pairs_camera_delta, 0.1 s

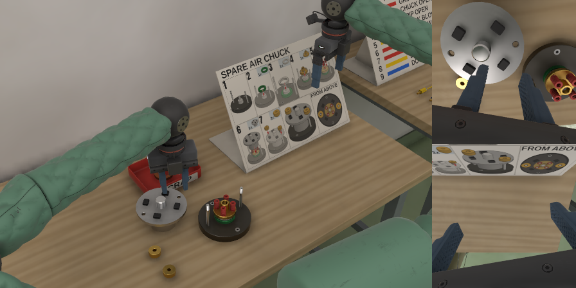R 308 -192 1397, 1 77 63, 67 -48 57, 110. L -100 102 1227, 1 77 64, 97 -16 18, 40. Camera 986, -1 -77 -64

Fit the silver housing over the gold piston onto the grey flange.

R: position x=+0 y=+0 z=+0 rotation rx=+0.1 ry=+0.0 rz=+0.0 | L: position x=-28 y=+6 z=+6 rotation rx=-0.2 ry=-11.0 rz=-9.1
